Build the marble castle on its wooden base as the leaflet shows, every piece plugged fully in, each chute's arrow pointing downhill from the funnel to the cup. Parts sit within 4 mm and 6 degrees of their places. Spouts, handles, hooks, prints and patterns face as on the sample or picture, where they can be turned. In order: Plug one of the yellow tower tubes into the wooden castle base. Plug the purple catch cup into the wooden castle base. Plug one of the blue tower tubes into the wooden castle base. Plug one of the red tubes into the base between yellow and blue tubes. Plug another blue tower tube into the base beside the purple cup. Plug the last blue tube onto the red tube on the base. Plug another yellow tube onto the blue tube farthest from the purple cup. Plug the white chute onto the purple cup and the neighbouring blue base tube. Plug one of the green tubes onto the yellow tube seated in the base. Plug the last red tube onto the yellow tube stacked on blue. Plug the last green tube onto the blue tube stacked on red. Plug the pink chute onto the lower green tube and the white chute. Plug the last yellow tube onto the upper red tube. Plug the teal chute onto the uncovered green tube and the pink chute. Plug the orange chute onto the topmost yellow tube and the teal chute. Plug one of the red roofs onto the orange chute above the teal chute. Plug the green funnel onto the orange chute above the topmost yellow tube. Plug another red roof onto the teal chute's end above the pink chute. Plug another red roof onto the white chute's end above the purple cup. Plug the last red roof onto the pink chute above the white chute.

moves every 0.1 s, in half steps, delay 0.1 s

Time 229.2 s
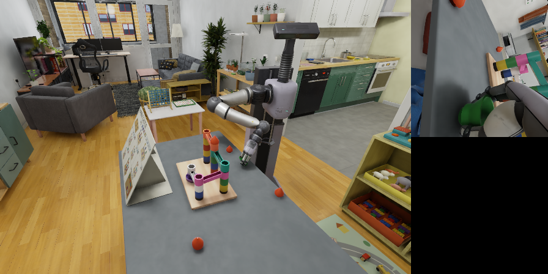C530 R546651455467594506453489412029t513518604i520558605m506559605r492534550e508594512

hold
hold
Rr500501498
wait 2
R502470501
R502440501r500501499
R497402501
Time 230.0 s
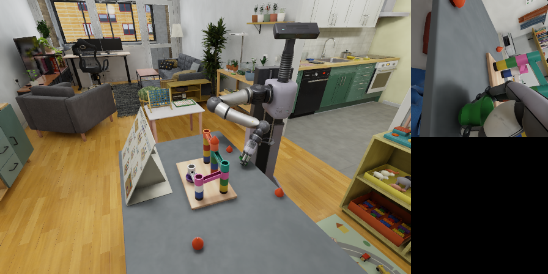C530 R546650455467594506453489412029t513518604i520558605m506559605r491535547e508593512

R491380501
R478368501
R461368502
R439376505
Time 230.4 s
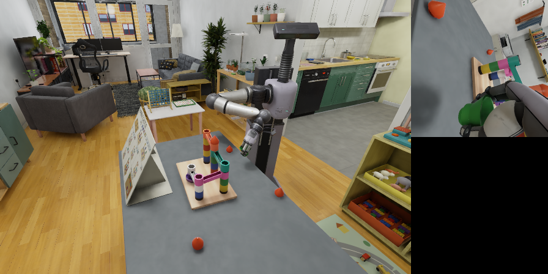C530 R544633455467594506453489412029t513518604i520558605m506559605r491536547e507589515

R420388505t502519495i499490498m499490497r500501500
R403402507t502522494i499489497m499488496
R392414506t502524493i499488497m499488496
R384424507
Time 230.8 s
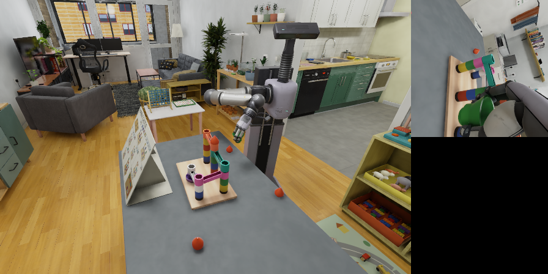C530 R533614455467594506453489412028t513518604i520558605m505559605r491536547e504586525

R380430506
R377434507
R379438508500500500500
R392454508
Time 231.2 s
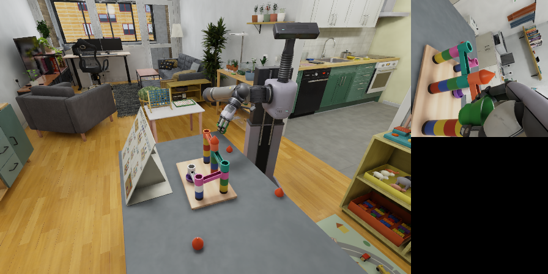C530 R513602455467594506453490412028t513518604i520558605m505559605r491537547e503587536

R411470506
R444486504
hold
Rt502517496i498491498m500491497
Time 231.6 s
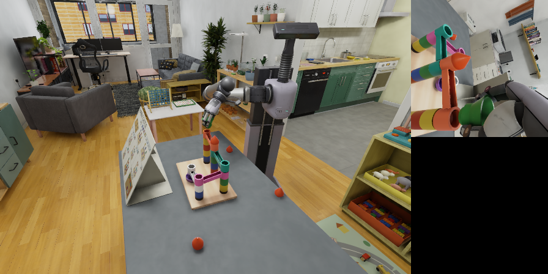C530 R497596456468594507453490412028t513518604i520558605m505559605r491537547e503588540

Rt502516496
R503498499
Rt501516496
R503506499503500503500
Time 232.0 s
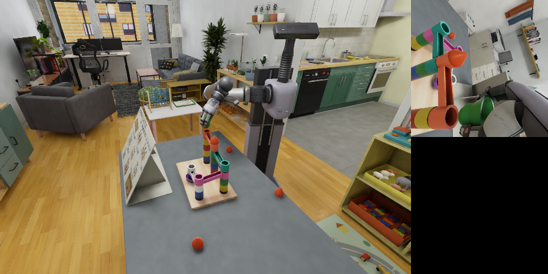C530 R496596456467594506453490412028t514518604i520558605m505559605r491537547e503588540

R505516497508500507500
R507526498511500510500
R507530498
R504530499
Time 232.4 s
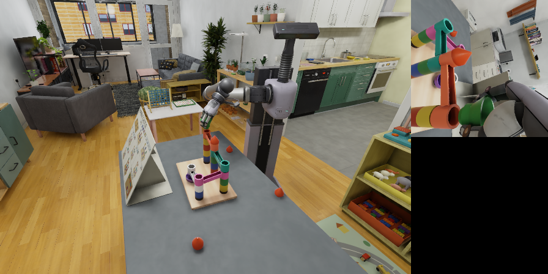C530 R496598456465593510453491412028t514518604i520558605m505559605r491537547e503588539

R503528499
R502524501
R502522501
R503522499t501518496
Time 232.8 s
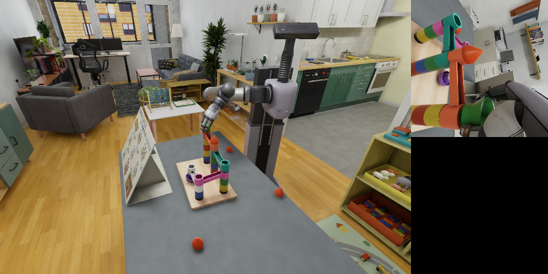C530 R496603456463592511453492412028t513518604i519558605m505558605r491537547e503588540

R501526498t502520495i499489497m500490496
R501524498t503522494i499488497m499489496
Rt504523493m499488495
Ri499488497
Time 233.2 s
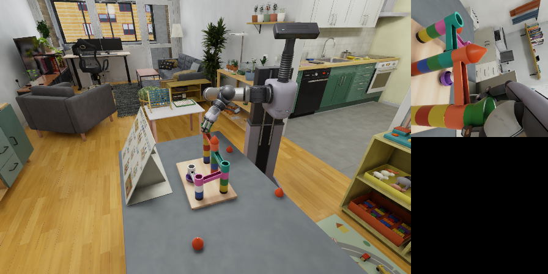C530 R497605456463592510453491412027t510518604i519558605m505558604r491537547e503588541

Rm500489496
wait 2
R499510497t503512498i500494499m500494499
R499508497t500500501i500499500m500499500
R499506497t500499500i500502500m500501500
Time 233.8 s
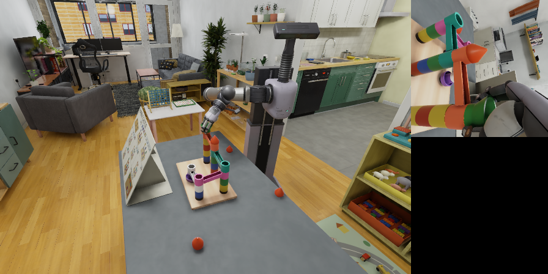C530 R497605456463592510453491412028t510517604i520558605m504558605r491537547e503588541

R500504500t500498500i500503500m500503500
R502496501t500497499i500504500m500505500
R504492501t501493500i500509500m500509500r500499502
R503490499t502485500i500520500m500516500r500499504
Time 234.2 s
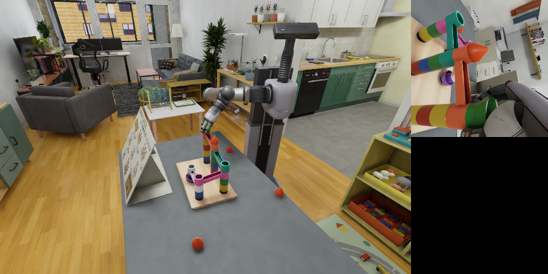C530 R496605456463592511453492412035t510514604i519562605m504562605r491537547e503588541

R503488499t502486500m501516500r500499504
R503484499t502490500i500511500r500499505
R502478501i500503500r500499504
R504458499r500499504
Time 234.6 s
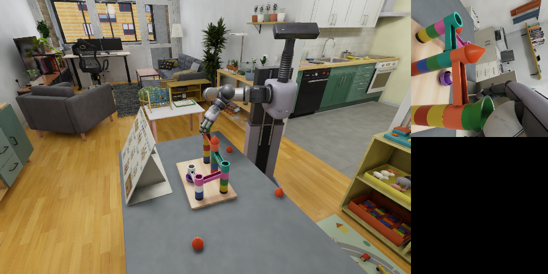C530 R496604456463592511453492412067t512500604i520580605m505578605r492535552e503588541

R514442496501500498500
R546446484499500496500
R581468472497498491500
R608500462496500488500
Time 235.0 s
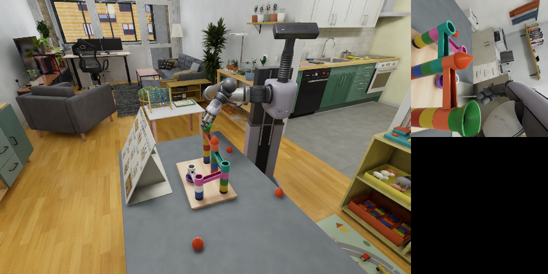C530 R500596455465593511453493412068t512499604i520580605m505579605r492534555e503587537

R620528458496500486500
R620548456496500486500
R618556455496498486500
R615560452494498485500
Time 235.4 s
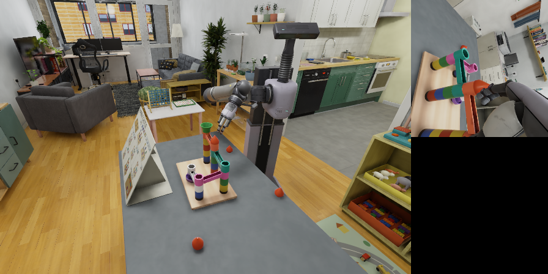C530 R519600448471595509453494412068t513499604i520580605m505579605r492534555e504585527

R613560447494498485500e517502424
R609560440495500484500e524508417
R605562434497500484500
R599562426495500484500
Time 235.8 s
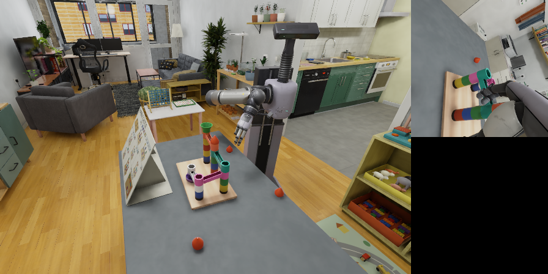C530 R537610440479598506453496412068t513499604i520580605m505579605r492534555e507584515

R594562420494500485500
R588560414494500485500
R583560410494500485500
R579560404494500485500e558524422
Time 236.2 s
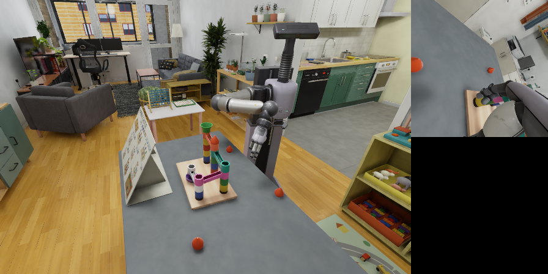C530 R553620427488599504453498412068t513499604i520580605m505579605r492534555e514586500

R575560403494500487500e563528424
R571562402494498487500e568532428
R568562405494498487500e570532435
R559560419496500488500
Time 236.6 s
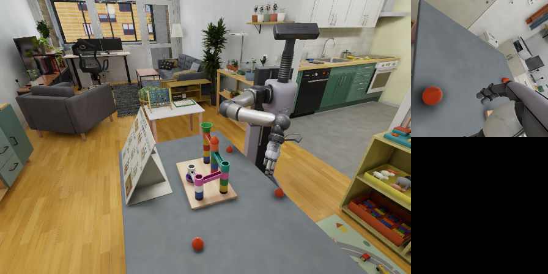C530 R567632409496600502453500412068t513499604i520580605m505579605r492534555e528592485

R546554438497500491500
R527536463
R512518483
hold
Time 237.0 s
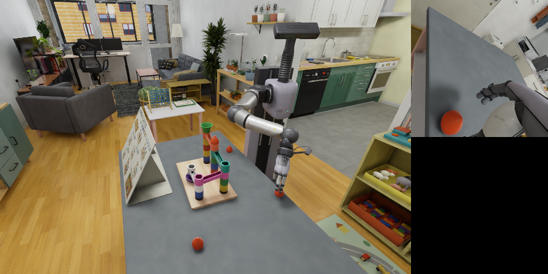C530 R573639401501600501453501412068t513499604i520580605m505579605r492534555e534594480

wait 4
R501498503
hold
hold
R504498506497500501500t500507501i500495500m500494501
R508500509
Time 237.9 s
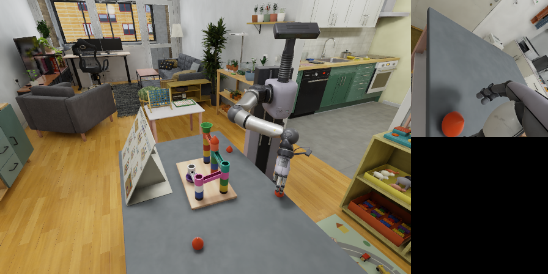C530 R573640400501600500453501412068t513499604i520580605m505579605r492534555e535595480

R508514509t500506500m500495500
R504530506t500503500i500496500m500495500
R503546503t500503500i500495500m500495500
R502552501t500504500m500495500
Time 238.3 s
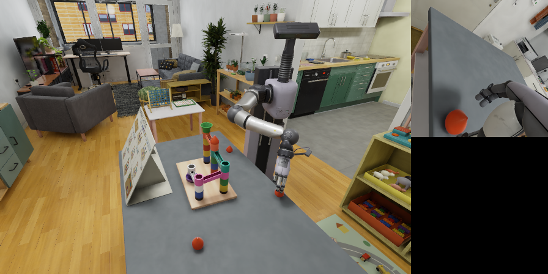C530 R574642401500600499453500412055t513506605i519575605m505573605r492534555e534595480

R502546501i500495500m500495500
R501536503t500503500i500495500m500495500
R503520503t500504500i500495500m500495500
R503510503t500504500i500495500m500495500
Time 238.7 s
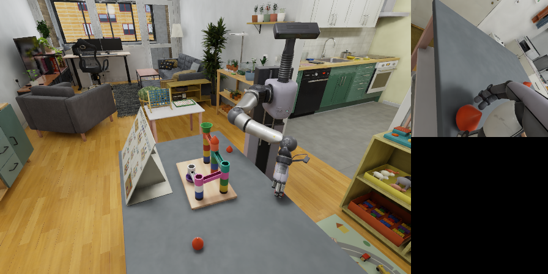C530 R574650401500600500453500412045t513509605i519568605m505566605r492534555e535598480

Rt500504500i500495500m500495500
Rt500504500i500495500m500495500
Rt500504500i500495500m500495500
Rt500500499i500495500m500499500
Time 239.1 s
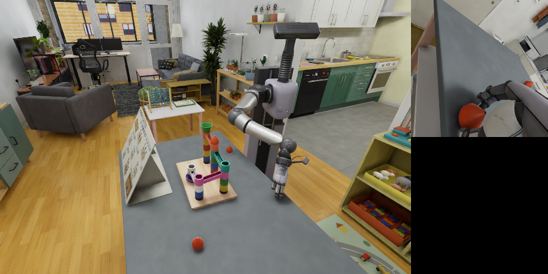C530 R574651401500600499453500412035t513513605i519562605m505560606r492534555e535598480

Ri500497500
Rt500511498i500496499m500495498
Rt501521496i499493498m500490497r500500497
Rm500491497
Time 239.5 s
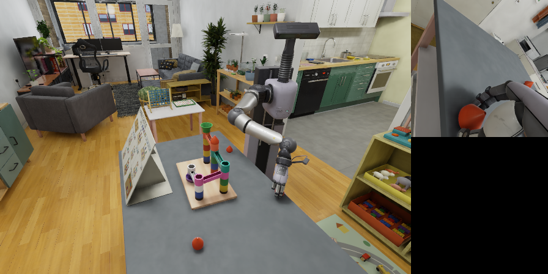C530 R574651401500600499453500412032t512514604i520559605m505559605r492534555e535598480

R500484500t502519496i499491498m500490497e497502503
R497458501r500500498
R482430502r500500498
R460406506r500500498
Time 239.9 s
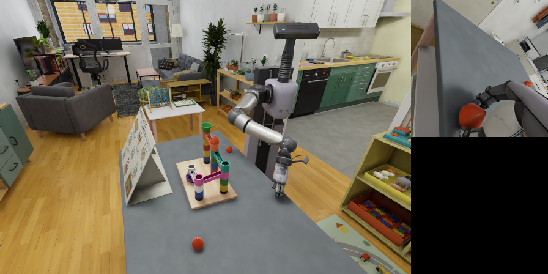C530 R574649401500600499453500412031t513515604i520559605m505558605r492534552e535598480

R432400507
R413404509r500501498e452466537
R400412509e454472537
R392418508e454476542
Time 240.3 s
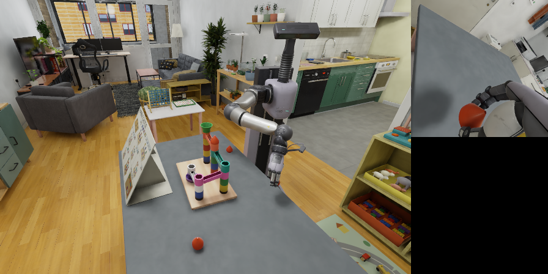C530 R565634402500600499453499412031t513515604i520559605m506558605r492534550e529592484

R387422509r500501498e457472540
R387426510e461476540
R387426510e470476534
R387428510e473482531
